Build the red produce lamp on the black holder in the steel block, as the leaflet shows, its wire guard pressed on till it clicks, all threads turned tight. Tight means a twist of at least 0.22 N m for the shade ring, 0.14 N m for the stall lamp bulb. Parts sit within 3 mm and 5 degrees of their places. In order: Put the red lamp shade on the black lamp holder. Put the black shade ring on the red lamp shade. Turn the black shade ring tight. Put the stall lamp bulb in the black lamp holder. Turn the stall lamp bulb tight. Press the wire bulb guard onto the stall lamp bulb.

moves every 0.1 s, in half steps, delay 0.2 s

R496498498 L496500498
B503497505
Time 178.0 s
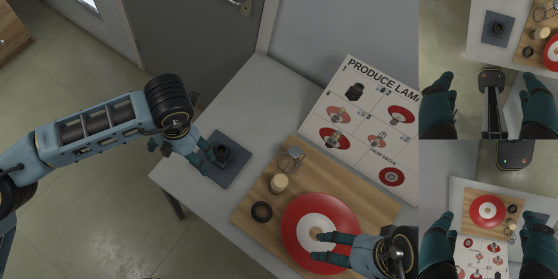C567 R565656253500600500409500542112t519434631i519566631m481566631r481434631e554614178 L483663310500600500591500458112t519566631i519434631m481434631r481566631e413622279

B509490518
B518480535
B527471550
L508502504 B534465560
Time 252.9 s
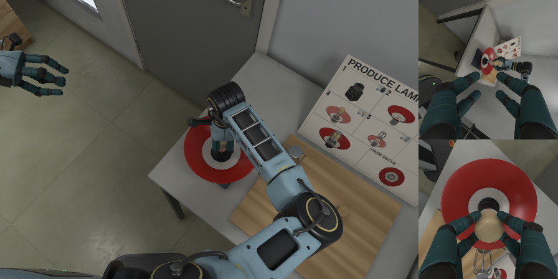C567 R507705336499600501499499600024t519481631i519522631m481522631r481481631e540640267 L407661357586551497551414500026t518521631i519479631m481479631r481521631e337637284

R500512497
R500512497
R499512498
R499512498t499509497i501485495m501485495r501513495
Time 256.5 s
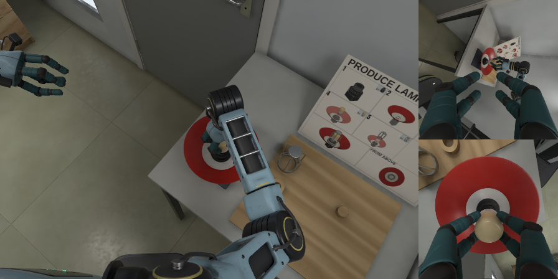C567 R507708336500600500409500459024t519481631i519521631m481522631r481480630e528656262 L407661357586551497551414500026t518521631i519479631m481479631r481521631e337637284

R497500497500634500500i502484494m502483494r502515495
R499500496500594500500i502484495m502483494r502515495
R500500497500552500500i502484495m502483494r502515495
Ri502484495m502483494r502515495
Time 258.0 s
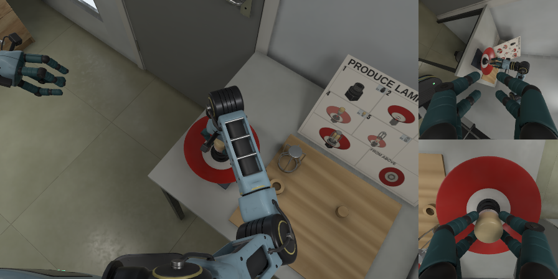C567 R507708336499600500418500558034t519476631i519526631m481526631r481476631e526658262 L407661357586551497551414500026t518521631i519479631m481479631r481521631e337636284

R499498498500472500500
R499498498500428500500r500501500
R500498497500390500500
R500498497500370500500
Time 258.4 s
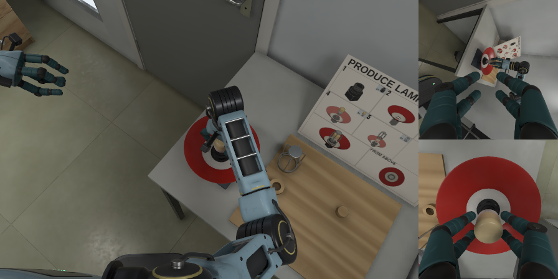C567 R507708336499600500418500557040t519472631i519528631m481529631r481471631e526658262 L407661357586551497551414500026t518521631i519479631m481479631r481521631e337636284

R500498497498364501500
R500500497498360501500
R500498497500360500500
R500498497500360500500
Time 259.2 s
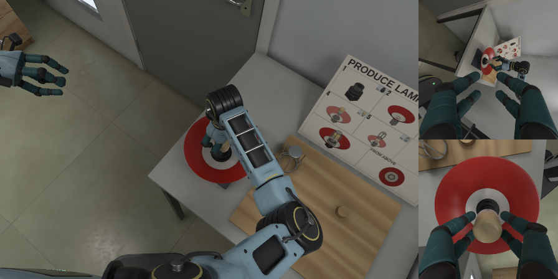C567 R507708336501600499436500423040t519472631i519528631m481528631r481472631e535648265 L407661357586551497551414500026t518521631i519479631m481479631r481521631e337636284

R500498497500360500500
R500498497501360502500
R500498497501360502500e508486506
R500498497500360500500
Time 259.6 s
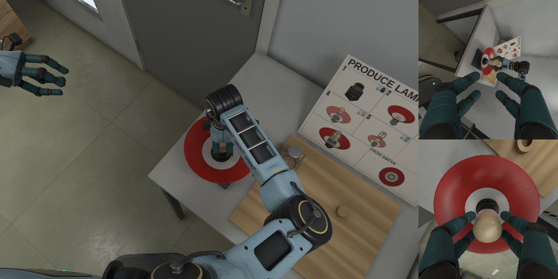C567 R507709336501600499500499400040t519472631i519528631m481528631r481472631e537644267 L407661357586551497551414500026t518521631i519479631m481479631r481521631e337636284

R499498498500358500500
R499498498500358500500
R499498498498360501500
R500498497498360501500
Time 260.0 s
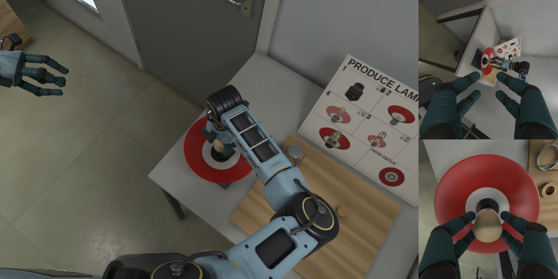C567 R507708336501600500579499438040t519472631i519528631m481528631r481472631e539641267 L407661357586551497551414500026t518521631i519479631m481479631r481521631e337637284

R500498497500360500500
R500500497501360502500
R499498498501360502500
R500498497500360500500
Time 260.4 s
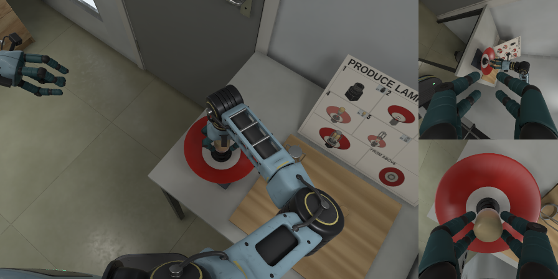C567 R507708336501600500599499513040t519472631i519528631m481528631r481472631e541638268 L407661357586551497551414500026t518521631i519479631m481479631r481521631e337637284

R499498498500360500500
R499498496498360501500
R499498498498386501500
R500498497500430500500
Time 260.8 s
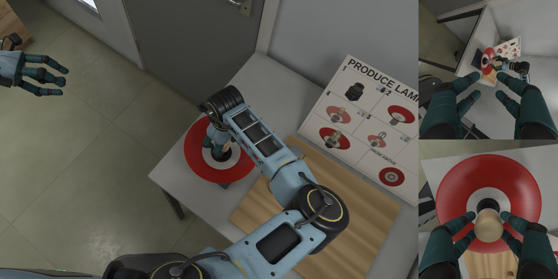C567 R507709336500600501560499580040t519472631i519528631m481528631r481472631e542636269 L407661357586551497551414500026t518521631i519479631m481479631r481521631e337637284

R499498498500468500500
hold
hold
R500500497
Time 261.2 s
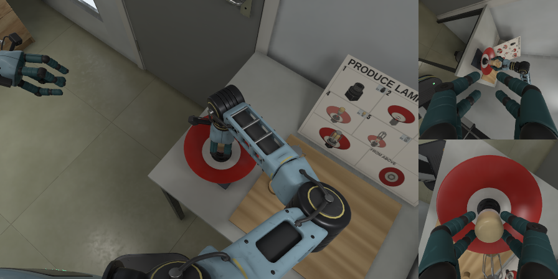C567 R507708336499600500514500599040t519472631i519528631m481528631r481472631e542634270 L407661357586551497551414500026t518521631i519479631m481479631r481521631e337637284

hold
Rt500505500i500495500m500495500r500505500
hold
Rt500505500i500495500r500505500
Rt500505500i500495500m500495500r500505500
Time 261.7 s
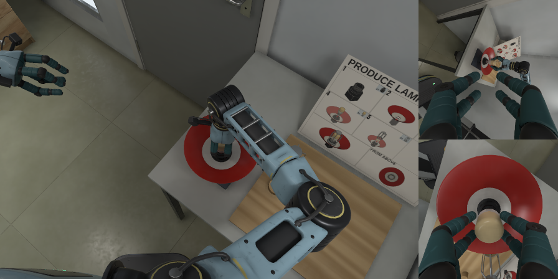C567 R507709336499600500513500599035t519474631i519526631m481526631r481474631e542634270 L407661357586551497551414500026t518521631i519479631m481479631r481521631e337637284

Rt500505500i500501500r500505500
Rt499500500m500501500r500502500
Rt500503499i500492498m500494498r500505498
Rt500507498i500485496m500487496r500511497
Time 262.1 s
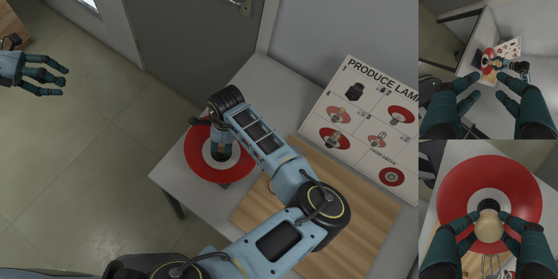C567 R507709336499600500513500599030t518479631i519525631m481524631r481479631e542634270 L407661357586551497551414500026t518521631i519479631m481479631r481521631e337637284

R499498498500510500500
R499498498500548500500t500507498i500488497r500510497
R499498498500590500500i500489497
R500498497502620499500
R500498497502634499500t500507497i500487496m500488496r500512496
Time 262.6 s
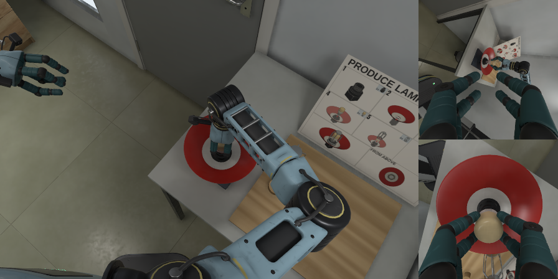C567 R507709336499600500520500598026t519480631i519522631m481522631r481480631e542635270 L407661357586551497551414500026t518521631i519479631m481479631r481521631e337637284

R499498496502638499500t500509497i500486495m500486496r500514495e490522495
R497498497500640500500i500484495m500485495r500515495
R497498497500640500500
R500498497502640499500
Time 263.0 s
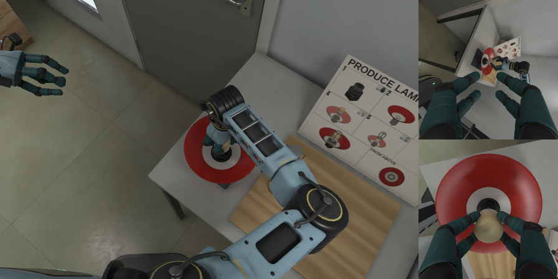C567 R507709336500600501573500569025t519480630i519522631m481522630r481480631e541637269 L407661357586551497551414500026t518521631i519479631m481479631r481521631e337637284

R500498497502640499500
R497498497502640499500
R499498498500640500500
R499498496500638500500
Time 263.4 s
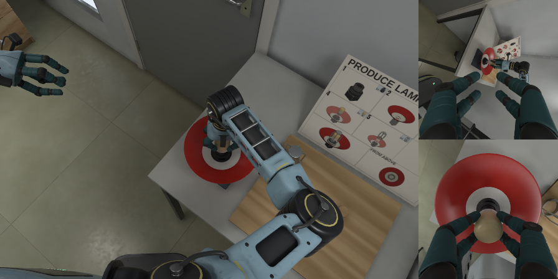C567 R507709336500600501599500486025t519480630i519521631m481521630r481480631e540640268 L407661357586551497551414500026t518521631i519479631m481479631r481521631e337637284

R500498497499638498500
R500498497499640498500
R497498497499640498500
R499498498502640499500
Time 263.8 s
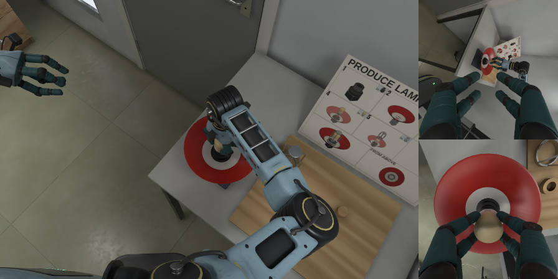C567 R507709336500600500560500420025t519480630i519521631m481521630r481480631e539642267 L407661357586551497551414500026t518521631i519479631m481479631r481521631e337637284

R499498496502640499500e480526496
R500498497500640500500
R499498496500640500500
R499498496499638498500
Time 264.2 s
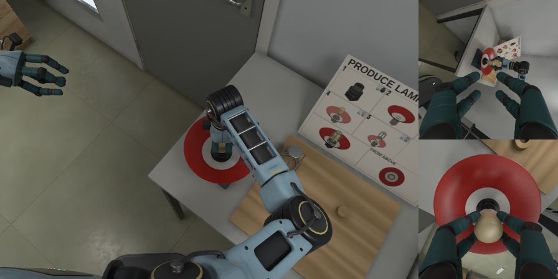C567 R507709336500600500485500401025t519480630i519521631m481521630r481480631e537645266 L407661357586551497551414500026t518521631i519479631m481479631r481521631e337637284

R497498497499638498500
R499498498499638498500
R499498498500640500500e472532495
R499498496500640500500
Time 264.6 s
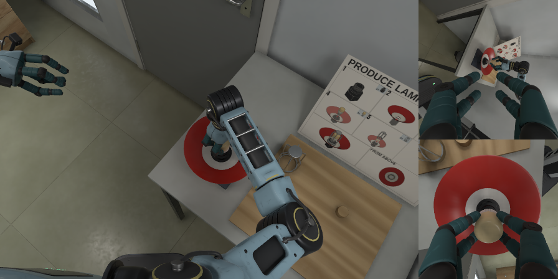C567 R507709336500600499419500441025t519480630i519521631m481521630r481480631e534649264 L407661357586551497551414500026t518521631i519479631m481479631r481521631e337636284

R499498496500640500500
R499498496500630500500
R497498497500592500500
hold
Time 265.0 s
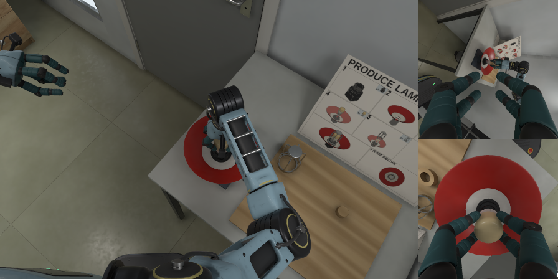C567 R507709336499600499401499516025t519480630i519521631m481521630r481480631e530654263 L407661357586551497551414500026t518521631i519479631m481479631r481521631e337637284

hold
Rt499507498i500487496m500488497r500513496
R500498497t499505499i500490497m500491498r500510497
hold
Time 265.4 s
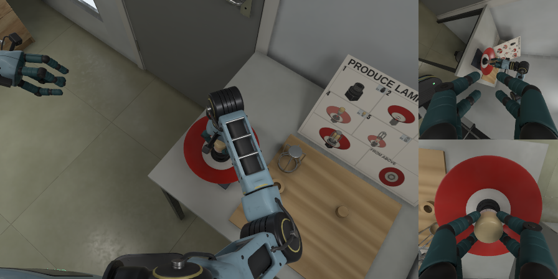C567 R507709336499600500415499553025t519480630i519521631m481521630r481480631e527657262 L407661357586551497551414500026t518521631i519479631m481479631r481521631e337637284

Rt500503500i500495499m500495499r500505499
Rt501500500i500500499m500500499r500499500
Rt500498500i500502500m500502500r500498500
Rt500496500i500504500m500504500r500496500
Rt500494500i500505500m500506500r500494500
Rt500494500i500506500m500506500r500494500
Rt500497500i500503500m500503500r500496500
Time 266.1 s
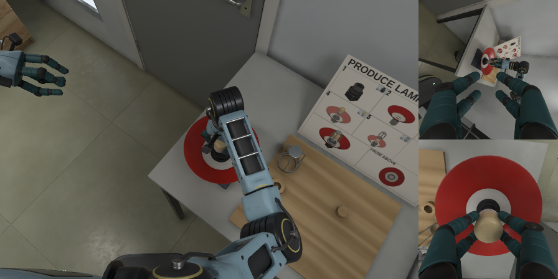C567 R507709336499600500415499553029t519478631i519523631m481523631r481478631e527657262 L407661357586551497551414500026t518521631i519479631m481479631r481521631e337637284

Rr500499500
R499498498500472500500
R499498498500430500500
R500498497500392500500
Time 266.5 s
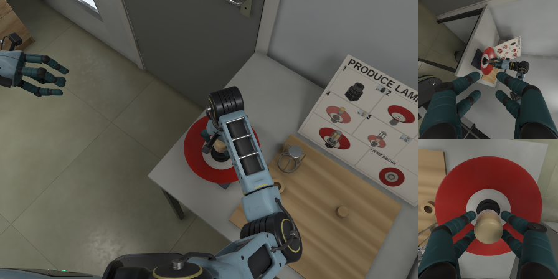C567 R507709336499600500415499553040t519472631i519528631m481529631r481472631e527657262 L407661357586551497551414500026t518521631i519479631m481479631r481521631e337637284

R500498497500370500500
R500498497500364500500
R500498497500362500500e518476511
R500498497500360500500
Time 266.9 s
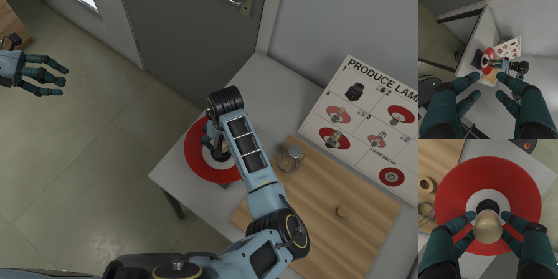C567 R507709336500600499400500507040t519472631i519528631m481529631r481472631e531653263 L407661357586551497551414500026t518521631i519479631m481479631r481521631e337637285

R499498498500360500500
R500498497498360501500
R499498498498360501500
R500498497500360500500
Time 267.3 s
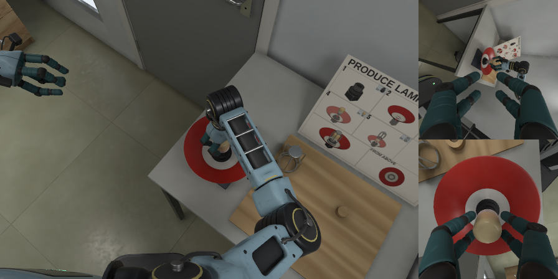C567 R507709336501600499425500434040t519472631i519528631m481529631r481472631e534649265 L407661357586551497551414500026t518521631i519479631m481479631r481521631e337637284

R500498497501360502500
R500498497500360500500
R500498497500360500500
R500498497500362500500
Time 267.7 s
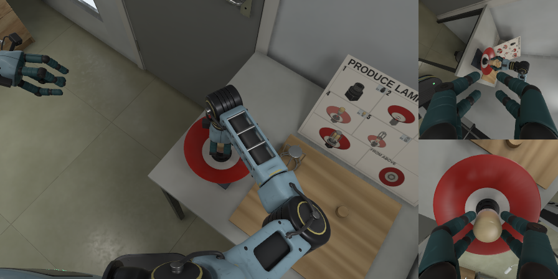C567 R507709336501600500495500400040t519472631i519528631m481529631r481472631e537645266 L407661357586551497551414500026t518521631i519479631m481479631r481521631e337637284

R500498497498362501500
R500498497498360501500
R499498498500360500500
R499498498501360502500
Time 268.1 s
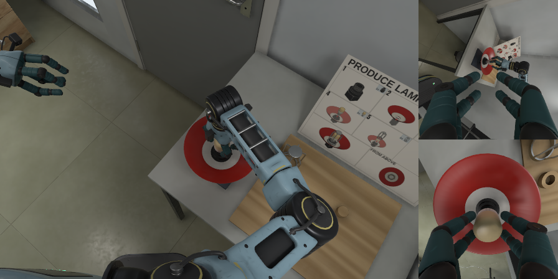C567 R507709336501600500567499426040t519472631i519528631m481529631r481472631e539641267 L407661357586551497551414500026t518521631i519479631m481479631r481521631e337637284

R500498497501360502500
R500500497498360501500e501492504
R500498497500360500500
R499498498500360500500
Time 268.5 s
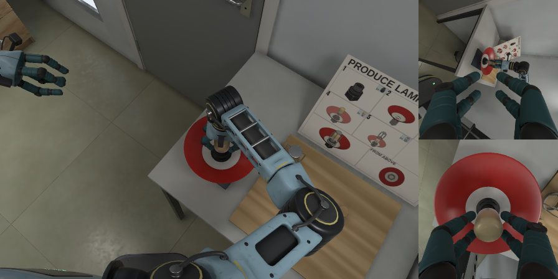C567 R507709336500600501600500496040t519472631i519528631m481529631r481472631e541638268 L407661357586551497551414500026t518521631i519479631m481479631r481521631e337637284

R499498498500360500500
R500498497500360500500
R500498497498362501500
R500498497498388501500
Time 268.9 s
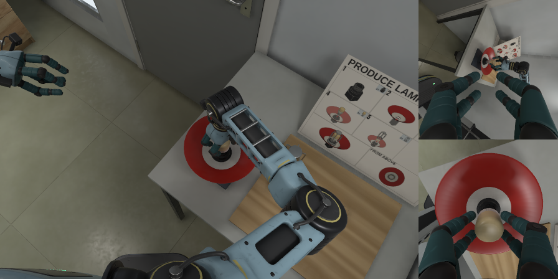C567 R507709336500600501579499561040t519472631i519528631m481529631r481472631e541637269 L407661357586551497551414500026t518521631i519479631m481479631r481521631e337636284

R499500498500430500500
hold
R499498498500490500500
hold
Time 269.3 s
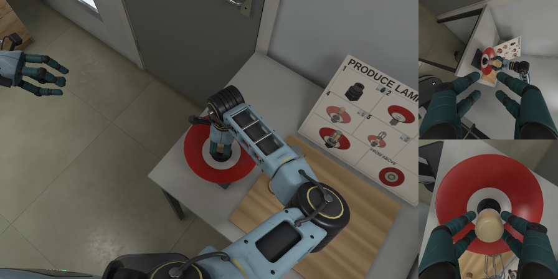C567 R507709336499600500515500599040t519472631i519528631m481529631r481472631e542635270 L407661357586551497551414500026t518521631i519479631m481479631r481521631e337636284

hold
Rt499505500i500495500m500496500r500505500
hold
Rt500505500i500495500m500496500r500505500
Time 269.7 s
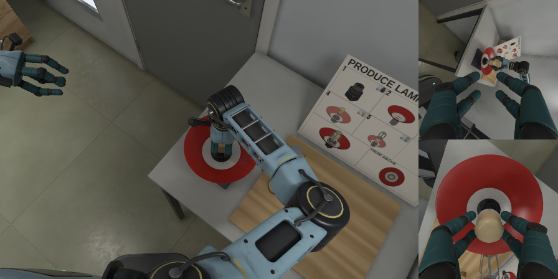C567 R507709336499600500511500599040t519472631i519528631m481529631r481472631e542635270 L407661357586551497551414500026t518521631i519479631m481479631r481521631e337636284

Rt500505500i500495500m500496500r500505500
Rt500505500i500495500m500496500r500505500
Rt500501500i500500499m500499500r500505500
Rt500503499i500495499m500496499r500504499
Rt500507497i500488496m500489497r500510496
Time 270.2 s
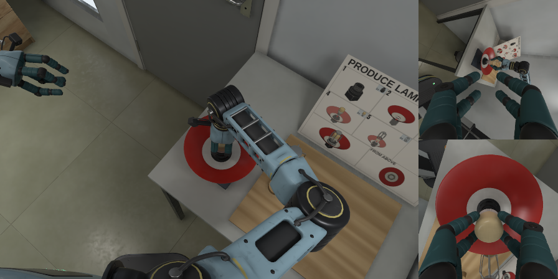C567 R507709336499600500511500599028t518479631i519524631m481524631r481479632e542635270 L407661357586551497551414500026t518521631i519479631m481479631r481521631e337636284

R500500497500510500500t500508497i500486496m500488496r500511496
R500500497500548500500
R500498497500590500500m500489497
R500498497500622500500t500506498
R499498498502634499500t500507498i500487496m500488497r500512496
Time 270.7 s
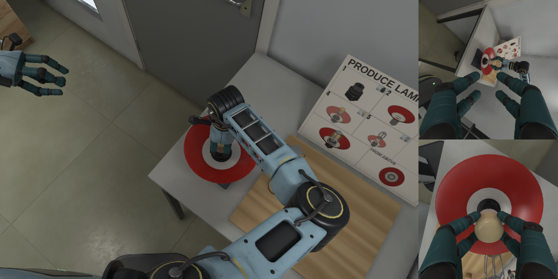C567 R507709336499600500524500597025t519480630i519522631m481523630r481480631e542635270 L407661357586551497551414500026t518521631i519479631m481479631r481521631e337636284

R499500498502638499500t500509497i500485495m500486496r500513495
R499500498502640499500t500510497i500483495m500484495r500515495
R499500496500640500500
R500498497500640500500
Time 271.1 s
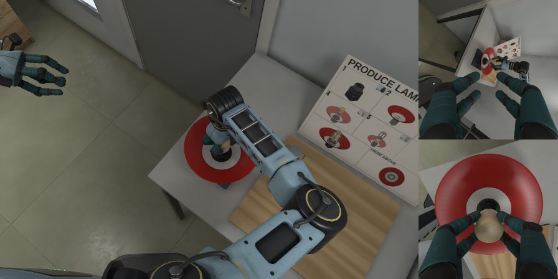C567 R507709336500600501584500555025t519481630i519521631m481522631r481480631e541637269 L407661357586551497551414500026t518521631i519479631m481479631r481521631e337636284

R500500497500640500500e489522496
R499500496502640499500
R499500496502640499500
R499498496500640497500
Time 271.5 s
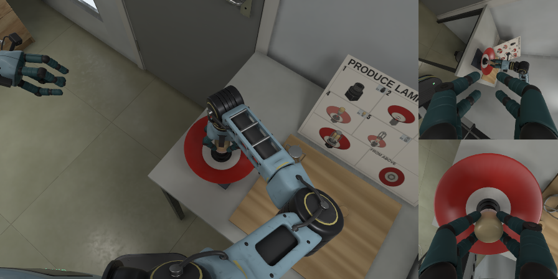C567 R507709336500600501598500479024t519481630i519521631m481522631r481480631e540639268 L407661357586551497551414500026t518521631i519479631m481479631r481521631e337637284

R500500497499640498500
R499500498500640500500
R497500497500640500500
R499498496500640500500
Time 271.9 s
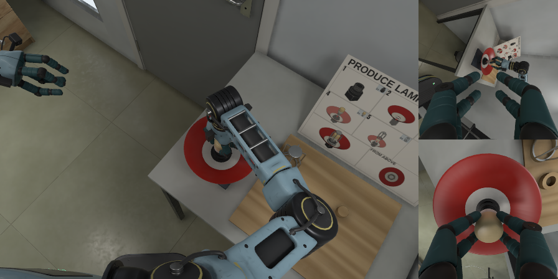C567 R507709336501600500553500415024t519481630i519521631m481522631r481480631e539642267 L407661357586551497551414500026t518521631i519479631m481479631r481521631e337637284

R499500496500640500500e480528496
R500500497500640500500
R500500497499640498500
R499498498499640498500
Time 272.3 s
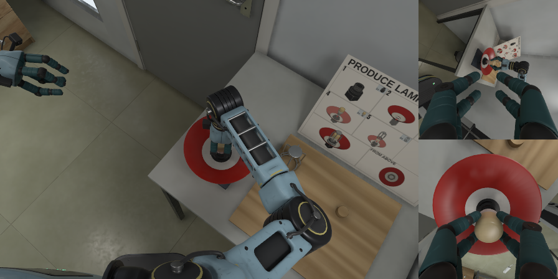C567 R507710336500600500477500403024t519481630i519521631m481522631r481480631e537645266 L407661357586551497551414500026t518521631i519479631m481479631r481521631e337637284

R497498497499640498500
R497498497500640500500
R497498497500640500500
R499498496500640500500e469532492
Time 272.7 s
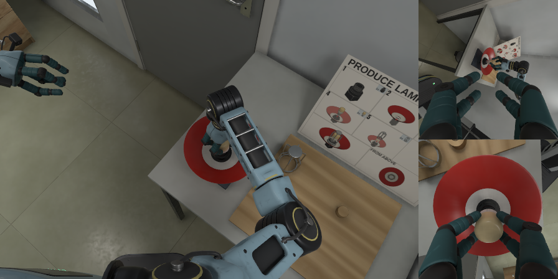C567 R507710336500600499414500449023t519481630i519521631m481522631r481480631e534649265 L407661357586551497551414500026t518521631i519479631m481479631r481521631e337637284

R499498496500640500500
R499500496500632500500
R499498498500592500500
R499498498499550498500
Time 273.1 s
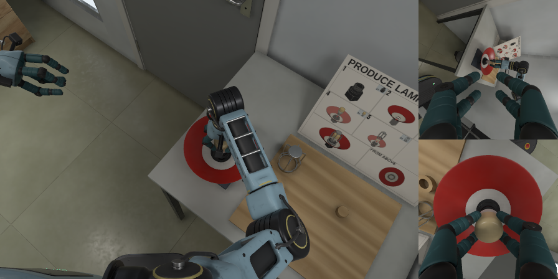C567 R507710336499600499401499515023t519481630i519521631m481522631r481480631e530654263 L407661357586551497551414500026t518521631i519479631m481479631r481521631e337637284

R499498498
Rt499505499i501489496m501490497r501511496
Ri501489496m501490497r501511496
Ri501490497m501490498r501510497
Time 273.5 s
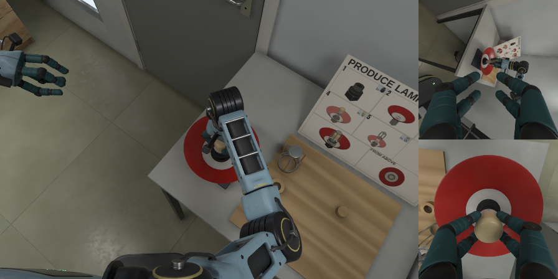C567 R507710336499600499415500553023t519481630i519521631m481522631r481480631e527657262 L407661357586551497551414500026t518521631i519479631m481479631r481521631e337637284

Rt500503499i500495499m500495499r500505499
Rt500500499i500501500m500501500r500501500
Rt500498500i500502500m500502500r500498500
Rt500496500i500504500m500504500r500496500
Rt500493500i500506500m500506500r500494500
Rt500493500m500506500r500494500
Rt499496500m500502500r500496500
Ri500501500r500499500
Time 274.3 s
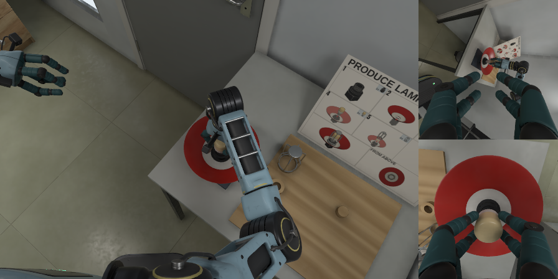C567 R507710336500600499415500553033t519476631i519525631m481526631r481475631e527657262 L407661357586551497551414500026t518521631i519479631m481479631r481521631e337637284

R500498497501472502500m500499500
R500498497501428502500
R500498497500390500500
R500500497500368500500
